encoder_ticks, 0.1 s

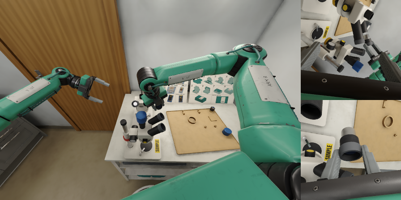R joints 106 37 -101 123 -90 101 77, 480 -182 299, 14 -33 -93, 9 -93 35, 39. L joints 81 37 -78 76 -41 77 -151, 646 96 326, -29 -81 -50, 9 -55 83, 110. Torso joints 714. Base. Camera 136 -25 691, 70 -22 -68, -30 -95 0
3256,2470,899,3450,1023,3193,2929,39,2968,2469,1166,2912,1578,2925,329,110,714,0,0,2048

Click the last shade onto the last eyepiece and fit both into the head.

3297,2377,892,3419,1043,3181,2996,27,2969,2470,1166,2913,1578,2925,330,110,713,0,0,2048
